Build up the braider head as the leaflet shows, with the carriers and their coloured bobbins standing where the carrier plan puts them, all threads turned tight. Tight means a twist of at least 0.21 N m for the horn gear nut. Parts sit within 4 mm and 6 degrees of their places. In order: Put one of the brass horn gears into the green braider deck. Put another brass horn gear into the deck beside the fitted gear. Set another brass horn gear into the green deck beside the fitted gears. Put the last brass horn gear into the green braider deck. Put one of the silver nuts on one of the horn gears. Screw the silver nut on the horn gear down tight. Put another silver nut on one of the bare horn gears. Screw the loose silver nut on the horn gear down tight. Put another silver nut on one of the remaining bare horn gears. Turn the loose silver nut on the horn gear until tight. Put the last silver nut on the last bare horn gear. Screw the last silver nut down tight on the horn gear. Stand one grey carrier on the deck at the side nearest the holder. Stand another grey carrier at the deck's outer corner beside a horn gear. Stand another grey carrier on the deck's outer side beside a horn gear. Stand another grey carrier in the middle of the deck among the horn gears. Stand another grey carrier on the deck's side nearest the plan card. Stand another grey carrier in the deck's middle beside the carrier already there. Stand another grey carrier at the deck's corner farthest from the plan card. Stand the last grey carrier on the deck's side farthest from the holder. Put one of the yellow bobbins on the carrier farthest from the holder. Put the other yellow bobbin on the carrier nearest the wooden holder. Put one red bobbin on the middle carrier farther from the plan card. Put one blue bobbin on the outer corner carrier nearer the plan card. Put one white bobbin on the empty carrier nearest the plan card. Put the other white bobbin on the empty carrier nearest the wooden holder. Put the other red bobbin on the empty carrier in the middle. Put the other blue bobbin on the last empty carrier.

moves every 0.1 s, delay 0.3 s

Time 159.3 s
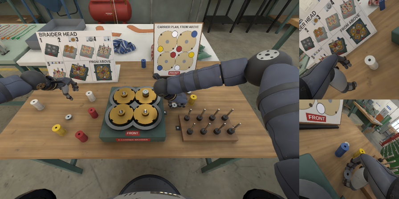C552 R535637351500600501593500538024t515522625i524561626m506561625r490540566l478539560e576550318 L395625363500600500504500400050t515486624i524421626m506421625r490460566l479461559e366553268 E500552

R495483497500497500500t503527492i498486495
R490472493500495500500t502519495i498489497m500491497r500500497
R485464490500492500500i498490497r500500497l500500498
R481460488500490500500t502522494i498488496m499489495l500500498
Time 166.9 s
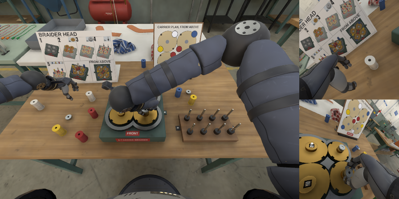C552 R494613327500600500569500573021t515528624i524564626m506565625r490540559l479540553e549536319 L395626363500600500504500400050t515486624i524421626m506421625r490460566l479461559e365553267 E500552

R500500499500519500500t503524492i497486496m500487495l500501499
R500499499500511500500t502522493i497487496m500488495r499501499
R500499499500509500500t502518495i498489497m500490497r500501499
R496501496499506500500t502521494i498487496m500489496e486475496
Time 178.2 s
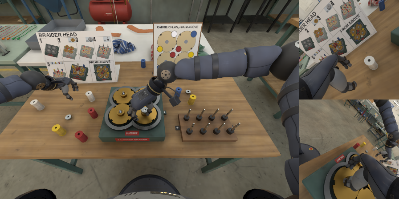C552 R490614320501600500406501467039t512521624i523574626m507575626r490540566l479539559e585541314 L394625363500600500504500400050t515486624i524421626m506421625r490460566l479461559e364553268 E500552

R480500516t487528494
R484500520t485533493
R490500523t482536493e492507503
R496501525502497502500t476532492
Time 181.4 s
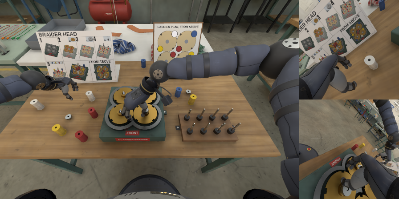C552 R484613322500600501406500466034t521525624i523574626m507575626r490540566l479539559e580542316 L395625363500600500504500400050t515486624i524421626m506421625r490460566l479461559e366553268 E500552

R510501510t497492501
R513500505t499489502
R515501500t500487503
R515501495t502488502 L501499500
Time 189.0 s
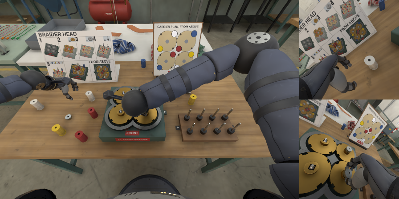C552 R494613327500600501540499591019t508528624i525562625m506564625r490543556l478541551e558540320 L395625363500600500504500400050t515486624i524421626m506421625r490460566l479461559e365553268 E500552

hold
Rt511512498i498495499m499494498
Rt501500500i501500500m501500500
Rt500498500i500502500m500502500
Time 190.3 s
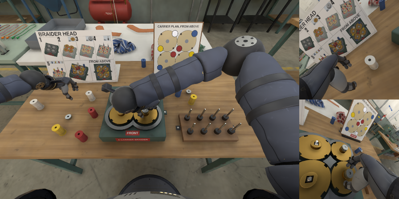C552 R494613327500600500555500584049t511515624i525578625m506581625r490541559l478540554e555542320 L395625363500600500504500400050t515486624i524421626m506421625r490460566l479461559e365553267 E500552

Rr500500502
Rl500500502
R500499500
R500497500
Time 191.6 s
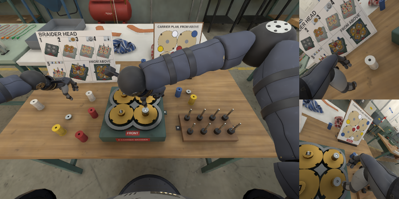C552 R501598332500600500552500585050t515514624i524579625m506580625r490540566l479539559e564534318 L395625363501600500504500400050t515486624i524421626m506421625r490460566l479461559e366553267 E500552

R542500532500497500500e542503486
R542500532501496500500e539511486
R542500531501496500500e536510485
R541501531500497500500
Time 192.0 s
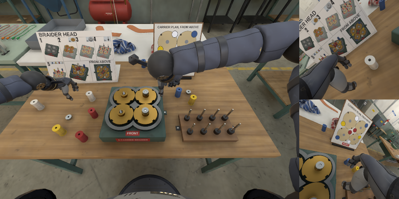C552 R520596347500600500546500589050t515514624i524579625m506580625r490540566l479539559e586528311 L395626363500600500504500400050t515486624i524421626m506421625r490460566l479461559e365553267 E500552

R540503530500497500500
R536510527501497500500
R531520524501497500500
R526531520500496500500
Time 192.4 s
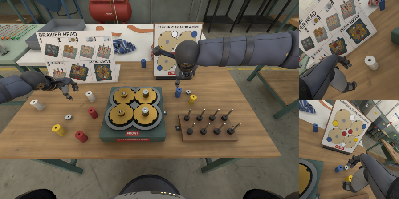C552 R538597361500600500541500591050t515514624i524579625m506580625r490540566l479539559e600533304 L395626363500600500504500400050t515486624i524421626m506421625r490460566l479461559e365553267 E500552

R522539517500496500500e508517497
R519544514501497500500e503517500
R517546513501497500500
R514543511501497500500
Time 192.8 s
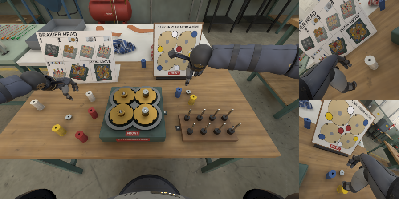C552 R549607369500600500537500593050t515514624i524579625m506580625r490540566l479539559e605538302 L395626363500600500504500400050t515486624i524421626m506421625r490460566l479461559e365553267 E500552

R512537509501498500500
R508527506500498500500
R504516503
R501507501
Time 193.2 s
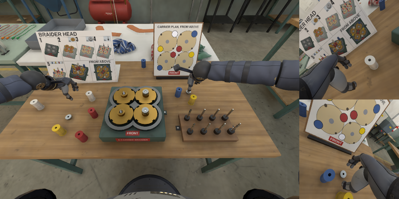C552 R557626375500600500532500595050t515514624i524579625m506580625r490540566l479539559e606547302 L395625363500600500504500400050t515486624i524421626m506421625r490460566l479461559e365553267 E500552

R500502500
hold
hold
R500502499t500505500i500495500m500495500
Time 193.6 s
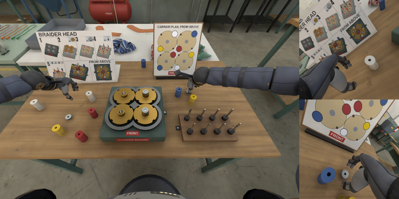C552 R558632376500600500531500595050t515514624i524579625m506580625r490540566l479539559e606551303 L395625363500600500504500400050t515486624i524421626m506421625r490460566l479461559e366553267 E500552

R499505499
R499509499
R499511499t500504500i500496500m500495500e497504502
R500510500t500503500i500496500e497503502
R500508500501500500500t500503500m500496500e498503501
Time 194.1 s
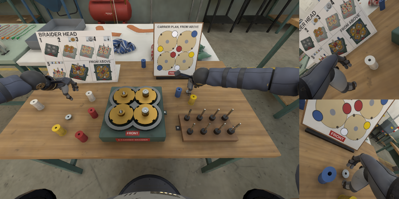C552 R558634376500600500531500595043t515517624i524576625m506576625r490540566l479539559e606552303 L395625363500600500504500400050t515486624i524421626m506421625r490460566l479461559e365553267 E500552

Rt500503500i500496500m500496500
Rt501504500i500496500m500496500
Rm500496500
Rt501504500i500496500m500495500
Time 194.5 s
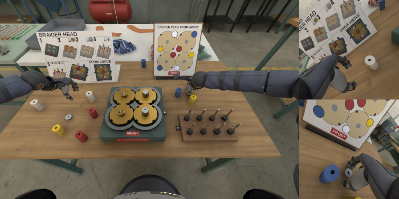C552 R558638376500600501531499595034t514521624i524571625m506571625r490540566l479539559e605554304 L395626363500600500504500400050t515486624i524421626m506421625r490460566l479461559e366553268 E500552

Rm500495500
Rt501505500i500496500m500495500
Rt501505500i500496500m500501500
Rt501506500
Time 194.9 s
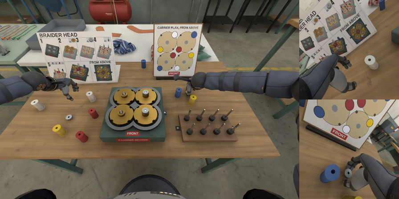C552 R558638376500600501531499595030t514522624i524567625m506567625r490540566l479539559e605554304 L395626363500600500504500400050t515486624i524421626m506421625r490460566l479461559e366553268 E500552

Rt501506500i500496500
Rt501503500i499500500m500499500
Rt502512497i499496499m500494498r500500499l500500499
Rt503523493i498492497m499490496r500500497l500500497
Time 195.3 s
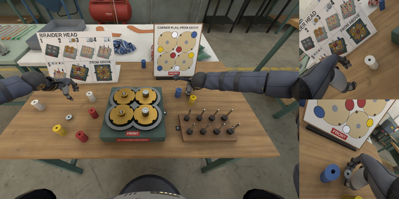C552 R558638376500600501531500595026t514523625i524563625m506565625r490540566l479539559e605554304 L395626363500600500504500400050t515486624i524421626m506421625r490460566l479461559e366553268 E500552

R501499501t504530490i498487496m499488495
R500492500500500500500t503527491i498487495r500500497
R498479499500499500500i498486495m500488495r500500497l501501498
R497467497500498500500l501501498
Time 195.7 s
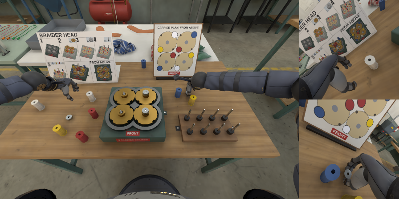C552 R558638376500600501531500595022t515525624i524563625m506563624r490540565l479539558e605554304 L395626363500600500504500400050t515486624i524421626m506421625r490460566l479461559e366553268 E500552

R495456497500497500500r500500497l501501498e507476494
R493451496500496500500r500500497l500500498e507473493
R490451494500496500500e504475494
R486456492500496500500t502525491r500501497l500500498
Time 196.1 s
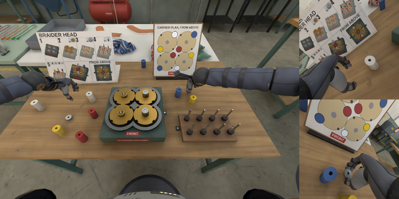C552 R557630375500600500530500595020t515527624i524562625m506563624r490540561l479540555e607550302 L395626363500600500504500400050t515486624i524421626m506421625r490460566l479461559e366553267 E500552

R478467488500496500500
R470478484499496500500
R462489480499496500500r500501499l500501499
R456496477500496500500e480493514
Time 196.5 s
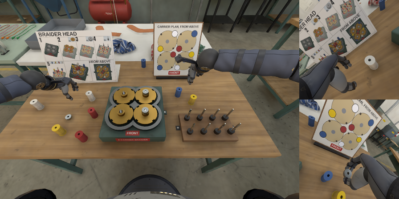C552 R553608373500600501524499597020t515527624i524562625m506563624r490540558l479540553e609539299 L395625363500600500504500400050t515486624i524421626m506421625r490460566l479461559e365553267 E500552

R454500475500496500500e476494516
R454500474500496500500t502525492r499501499e474495516
R454500474500496500500e472497516
R454500475500496500500e469497516
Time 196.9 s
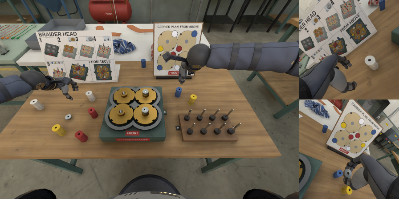C552 R537603364500600501518499598020t514527624i524562625m506563624r490542557l478541551e603535303 L395625363500600500504500400050t515486624i524421626m506421625r490460566l479461559e365553267 E500552

R454500475499496500500e465498516
R454500475499496500500e462500515
R454500475500496500500e460499513
R454500475500496500500e459499511
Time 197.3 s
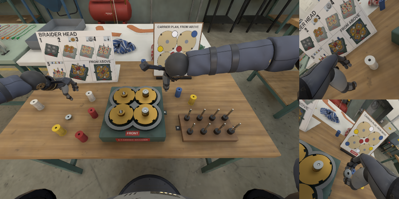C552 R516603353500600501512499599020t514527624i524562625m506563624r490542556l478542551e590534310 L395626363500600500504500400050t515486624i524421626m506421625r490460566l479461559e365553267 E500552

R454501475500496500500e456500509
R454503475500496500500
R454504475500496501500
R457506476500496501500
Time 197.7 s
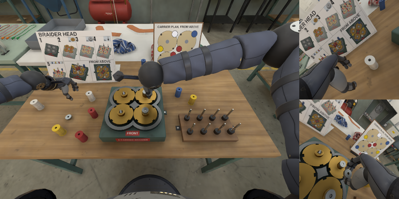C552 R496603342500600501506499600020t514527624i524562625m506563624r490542556l478542551e573533316 L395625363500600500504500400050t515486624i524421626m506421625r490460566l479461559e366553267 E500552

R463508480500496500500
R471509484500497500500e472520501
R482507490e484522501
R492505495e494517501
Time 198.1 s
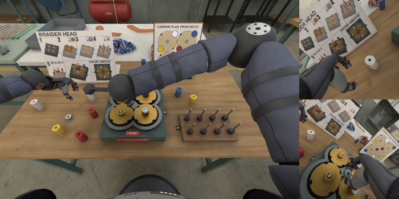C552 R476605331500600501500499600020t514527624i524562625m506563624r490542556l478542551e553536319 L395625363500600500504500400050t515486624i524421626m506421625r490460566l479461559e366553267 E500552

hold
R500500499
hold
hold
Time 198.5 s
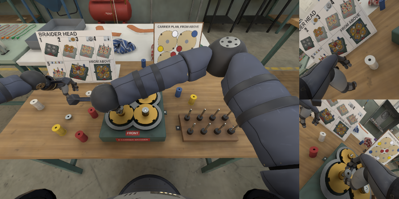C552 R467608326500600501497499600020t514527624i524562625m506563624r490542556l478542551e545543319 L395625363500600500504500400050t515486624i524421626m506421625r490460566l479461559e366553267 E500552

R500500501e500503500
R500501501t504526491e503508501
R501502501e503512501
R501502502501500500500e503512501
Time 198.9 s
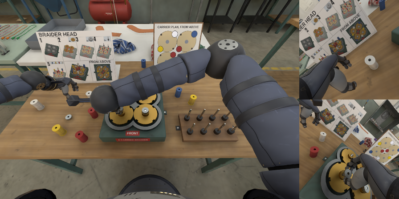C552 R467608326500600501497499600020t514527624i524562625m506563624r490542556l478542551e545544319 L395626363500600500504500400050t515486624i524421626m506421625r490460566l479461559e366553267 E500552

R501504502e502510501
R501505501e502513500
R501506500e502514500
R501507501e502512500
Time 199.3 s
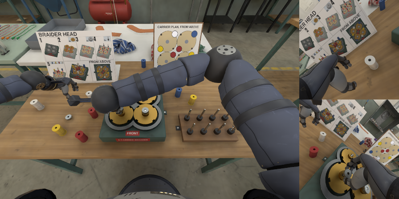C552 R467609327500600501497499600020t514527624i524562625m506563624r490542556l478542551e546548319 L395626363500600500504500400050t515486624i524421626m506421625r490460566l479461559e366553267 E500552

R501505500e500513499
R501503501500502500500e500513499
R501504501500515500500e489517497
R501503500500529500500e476515495
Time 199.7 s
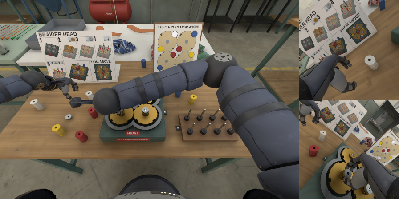C552 R467611327500600501497499600020t514527624i524562625m506562624r490542556l478542551e547554320 L395625363500600500504500400050t515486624i524421626m506421625r490460566l479461559e366552267 E500552

R501503500500535499500e469510493
R501503500500536499500e469508492
R502503500500537500500e470494493
R502503500500534500500e472482494
